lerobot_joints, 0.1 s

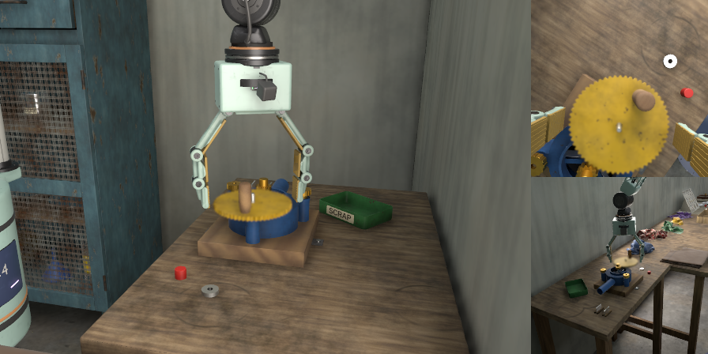R joints -4 27 118 0 35 69, 670 46 114, 0 0 -100, -91 -42 0, 155. Torso joints 30. Base. Camera 877 -734 407, -22 93 -30, 97 23 1
{"j1.pos": -4.2, "j2.pos": 27.3, "j3.pos": 118.2, "j4.pos": -0.2, "j5.pos": 34.6, "j6.pos": 69.4, "grip.pos": 88, "t1.pos": 29.9, "forward.pos": 0.0, "left.pos": 0.0, "turn_left.pos": 0.0}

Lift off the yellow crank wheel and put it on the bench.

{"j1.pos": -4.2, "j2.pos": 27.4, "j3.pos": 118.0, "j4.pos": -0.2, "j5.pos": 34.7, "j6.pos": 69.4, "grip.pos": 66, "t1.pos": 29.9, "forward.pos": 0.2, "left.pos": 0.0, "turn_left.pos": 0.0}
